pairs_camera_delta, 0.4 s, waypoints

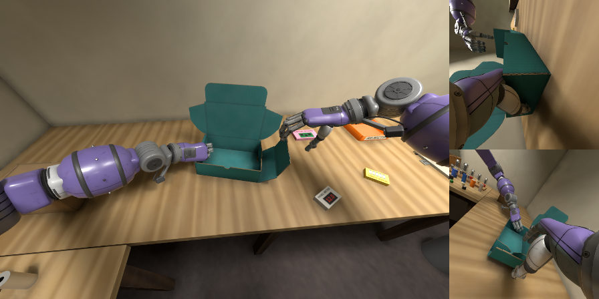R 221 -23 461, -30 62 73, -92 -38 -5, 72, tips 15 4 126, 21 89 126, 4 92 125, -12 91 122. L -86 9 609, 12 -12 99, -99 1 12, 5, tips 14 -36 125, 20 -55 125, 4 -57 126, -12 -60 122. Base. Head 0 46. Camera 475, 0 -69 -72

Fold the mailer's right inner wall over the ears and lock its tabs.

R: position x=+40 y=+26 z=+13 rotation rx=+3.2 ry=-12.2 rz=+5.8 grip=-15 thumb thumb_x=+0 thumb_y=+6 thumb_z=-1 index index_x=+1 index_y=-7 index_z=+0 middle middle_x=+0 middle_y=-9 middle_z=+0 ring ring_x=+0 ring_y=-11 ring_z=+0 | L: position x=-2 y=+4 z=+8 rotation rx=+2.1 ry=-0.2 rz=-0.2 grip=-5 thumb thumb_x=+2 thumb_y=-18 thumb_z=-6 index index_x=+0 index_y=+7 index_z=-3 middle middle_x=+0 middle_y=+6 middle_z=-3 ring ring_x=+0 ring_y=+3 ring_z=-1 | base forward=+0 left=+0 turn_left=+0.0 | head pan=+0.1 tilt=+0.0
